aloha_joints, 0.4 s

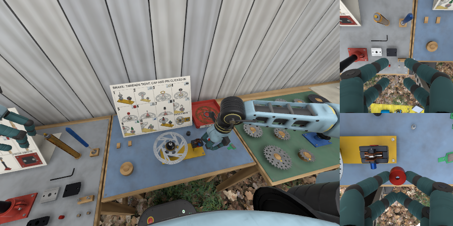R joints 95 78 -109 138 -100 80 -29, 326 -250 900, 0 0 -100, 0 -100 0, 20, tips 19 -16 131, 19 20 131, -19 6 127, -19 -5 127. L joints 147 81 -124 118 -72 106 -53, 369 351 1099, 0 0 -100, 0 -100 0, 24, tips 19 20 131, 19 -20 131, -19 -20 131, -19 20 131. Torso joints 692. Base. Camera 128 -17 1390, 64 -14 -75, -21 -98 0
[2.569, 1.412, -2.171, 2.057, -1.261, 1.849, -0.928, 0.21, 0.019, 0.020, 0.131, 0.019, -0.020, 0.131, -0.019, -0.020, 0.131, -0.019, 0.020, 0.131, 1.667, 1.353, -1.908, 2.409, -1.743, 1.393, -0.502, 0.18, 0.019, -0.016, 0.131, 0.019, 0.020, 0.131, -0.019, 0.006, 0.127, -0.019, -0.005, 0.127, 0.692, 0.000, 0.000, 0.000]

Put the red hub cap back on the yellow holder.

[2.571, 1.415, -2.170, 2.059, -1.260, 1.851, -0.927, 0.21, 0.019, 0.020, 0.131, 0.019, -0.020, 0.132, -0.019, -0.020, 0.132, -0.019, 0.020, 0.131, 1.711, 0.809, -1.780, 2.271, -1.565, 1.427, -0.118, 0.04, 0.019, -0.003, 0.126, 0.019, -0.001, 0.123, -0.019, -0.002, 0.123, -0.019, 0.003, 0.123, 0.692, 0.000, 0.000, 0.000]
